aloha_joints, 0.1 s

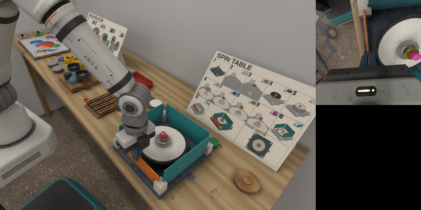R joints 68 27 112 0 41 -145, 244 -447 920, 0 0 -100, 98 -22 0, 3. Torso joints 490. Base. Camera -61 -725 1443, 66 44 -61, 58 -81 4
[1.181, 0.470, 1.963, -0.001, 0.714, -2.530, 0.03, 0.490, 0.000, 0.000, 0.000]

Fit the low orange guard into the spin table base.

[1.181, 0.482, 1.965, -0.001, 0.699, -2.530, 0.00, 0.490, 0.000, 0.000, 0.000]
